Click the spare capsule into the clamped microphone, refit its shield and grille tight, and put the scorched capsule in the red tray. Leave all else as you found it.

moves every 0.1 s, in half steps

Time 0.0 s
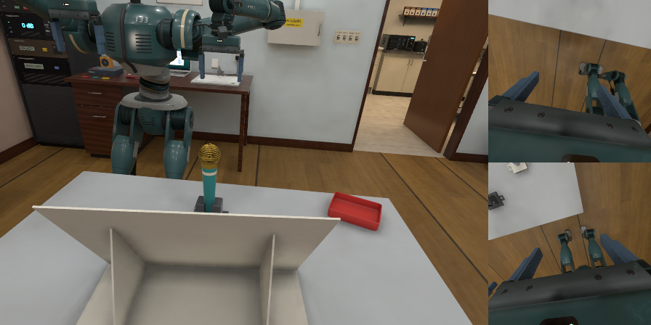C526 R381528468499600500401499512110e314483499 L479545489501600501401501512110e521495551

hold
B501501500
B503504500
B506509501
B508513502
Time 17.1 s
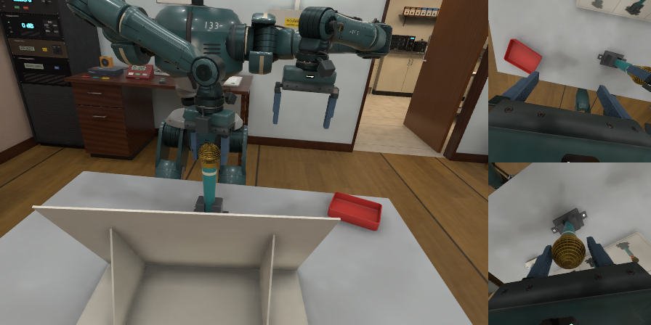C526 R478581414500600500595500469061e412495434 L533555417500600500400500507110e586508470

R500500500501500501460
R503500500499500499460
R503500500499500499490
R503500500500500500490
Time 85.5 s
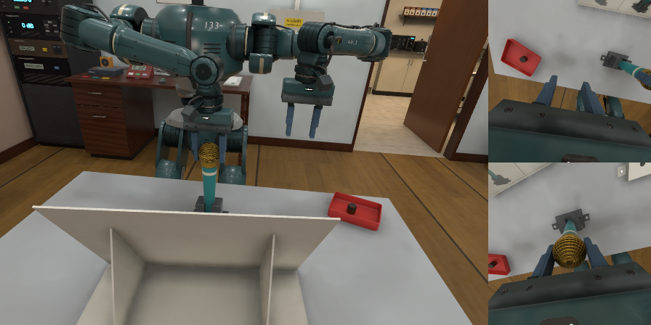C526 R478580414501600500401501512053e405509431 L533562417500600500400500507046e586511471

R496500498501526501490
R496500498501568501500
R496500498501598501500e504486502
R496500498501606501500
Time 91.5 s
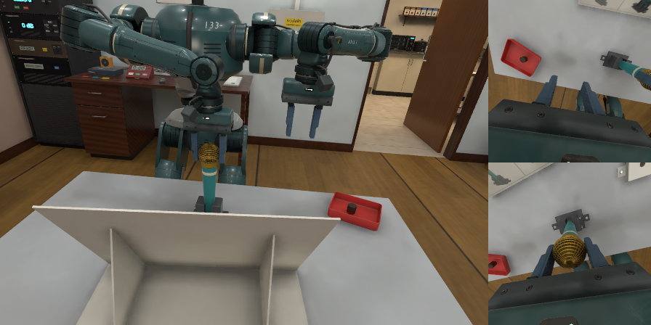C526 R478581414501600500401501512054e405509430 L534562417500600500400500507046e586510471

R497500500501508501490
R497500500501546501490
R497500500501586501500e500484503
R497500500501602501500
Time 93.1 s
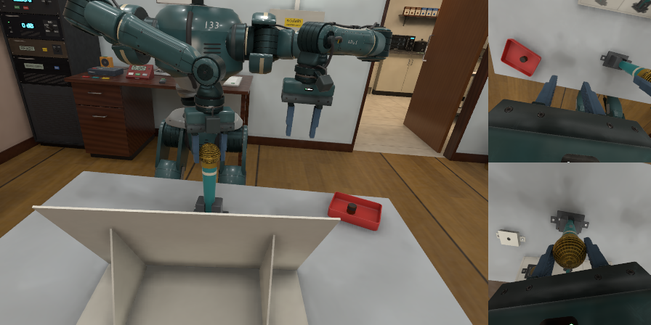C526 R478581414499600500598501522053e409500432 L533562417500600500400500507046e586510471

R499500499501608499500e508478506
R499500499501606499500
R499500499500608500500
R499500499500608500500
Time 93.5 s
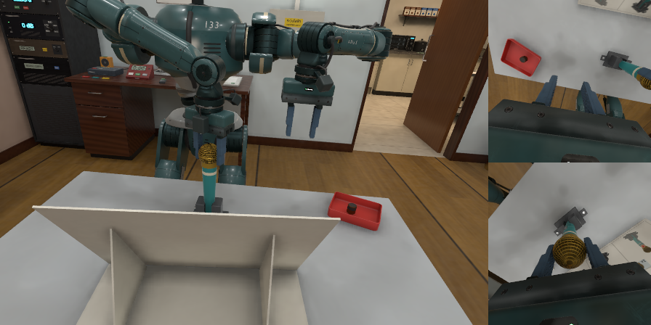C526 R478581414499600501582501443053e412496434 L533562417500600500400500507046e586510471

R497502500500608500500
R497502500500608500500
R497502500500600500500
R497502500500562500500
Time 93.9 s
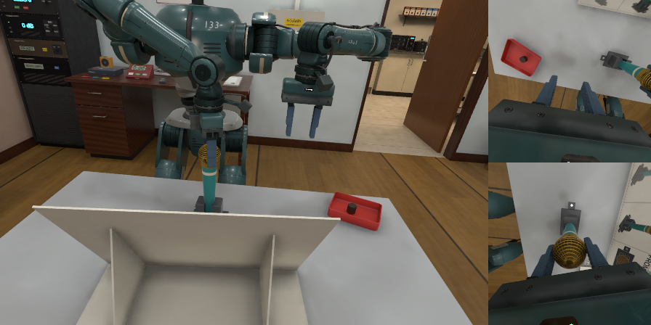C526 R478581414500600500525500403053e414491435 L533562417500600500400500507046e586510471

R497502500501522501500
hold
hold
R497500500500500500510
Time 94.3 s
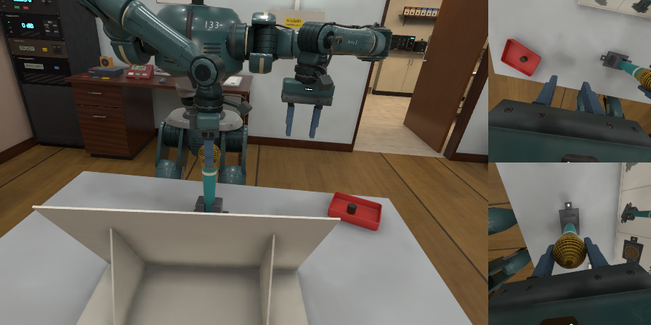C526 R478581414500600500507500400053e414491436 L533562417500600500400500507046e586510471

hold
hold
hold
R501502501501492501500
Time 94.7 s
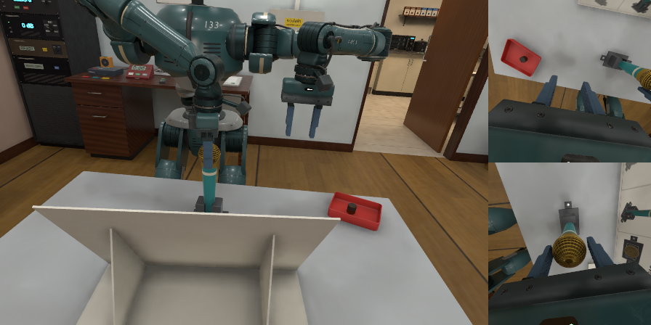C526 R477581414500600500508500400063e414491436 L533562417500600500400500507046e586510471

R500502500500454500500
R500500500500414500500
R499498499500396500500
R499500499499396499500
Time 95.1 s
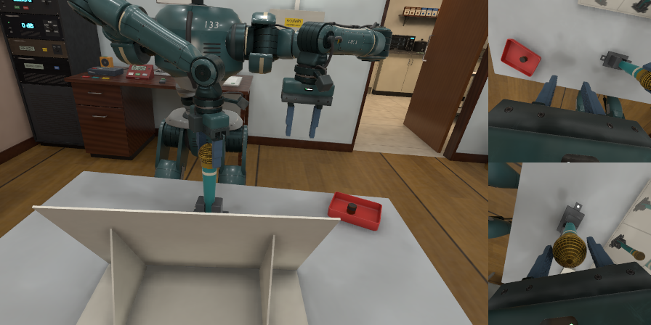C526 R477581414500600501566501425063e412494434 L533562417500600500400500507046e586510471

R500500500499394499500
R500500500497392500500
R500500500497394500500
R500500500500396500500
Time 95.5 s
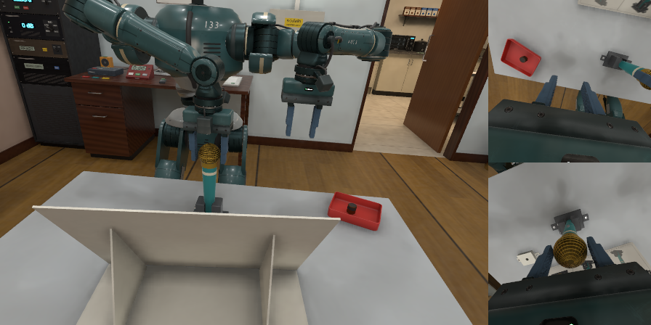C526 R477581414500600500600500498063e410499433 L533562417500600500400500507046e586510471

R500500500500394500500
R500500500499394499500
R500500500499392499500
R499500499499394501500e499508499
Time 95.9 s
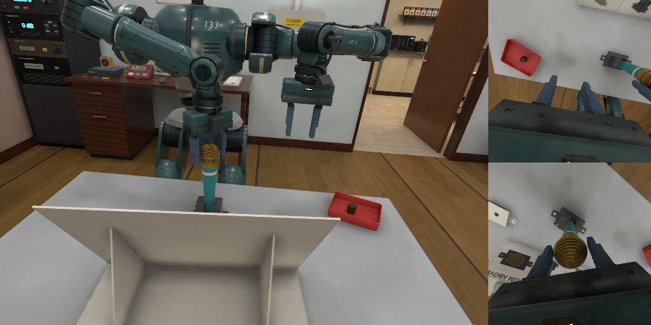C526 R477581414500600500570500572063e408503432 L533562417500600500400500507046e586510471

R500500500499396501500
R501500501500394500500
R500500500499394499500
R499500499499394499500
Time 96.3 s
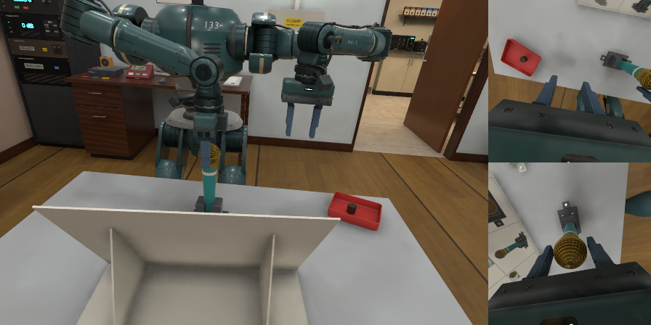C526 R477581414500600499496501600063e407505431 L533562417500600500400500507046e586510471

R500500500500394500500
R500502500500394500500
R500500500500394500500
R500500500497394500500
